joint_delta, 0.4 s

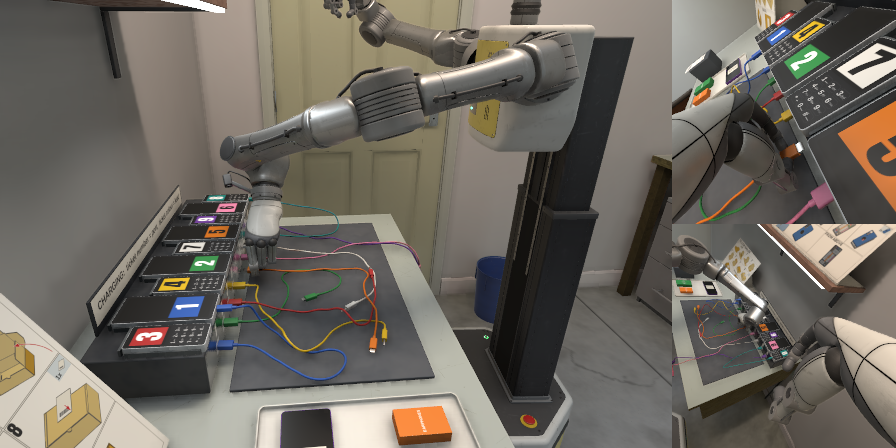R joints 81 68 -27 102 -72 93 -160, 478 -169 519, -13 12 -98, 72 69 -1, 12, tips 16 31 122, 18 71 124, 7 47 80, -11 44 71. L joints 73 48 -87 70 -116 91 -42, 672 338 26, 7 -1 -100, 8 -100 2, 3, tips 17 -37 122, 19 -63 123, 7 -49 67, -11 -47 60. Torso joints 770. Base. Camera 516 1117 487, -1 -91 -41, -100 1 0

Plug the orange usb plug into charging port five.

R500500500500500500500499t500499500i500500500m500500500r500500500 L501492499481495495492497t503475489i505522487m500501501r500500500 B500500500
